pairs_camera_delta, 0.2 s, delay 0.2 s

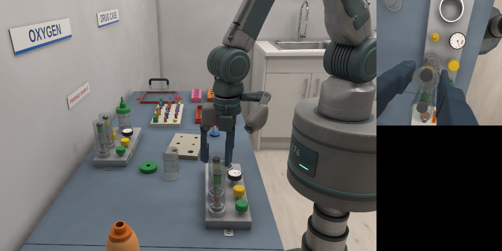R 95 88 796, 2 92 40, 98 5 -17, 42. Base. Camera 549, -2 -92 -40

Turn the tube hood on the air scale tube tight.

position x=-8 y=+5 z=-11 rotation rx=+0.9 ry=+35.8 rz=+15.3 grip=-3 | base forward=+0 left=+0 turn_left=+0.0
